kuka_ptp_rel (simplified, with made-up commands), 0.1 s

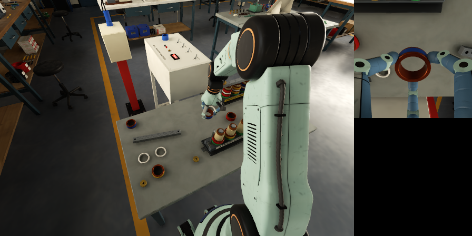R joints 23 28 99 5 46 -86, 458 -195 129, 0 1 -100, 50 86 1, 52, tips 0 -34 146, 29 17 146, -30 17 146. Torso joints 282. Base. Camera 43 178 709, 59 -27 -76, -42 -91 0

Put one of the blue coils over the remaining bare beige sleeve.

PTP_REL {A1 2.51, A2 -1.06, A3 0.93, A4 0.35, A5 0.30, A6 -2.72}
GRIP(37.5)
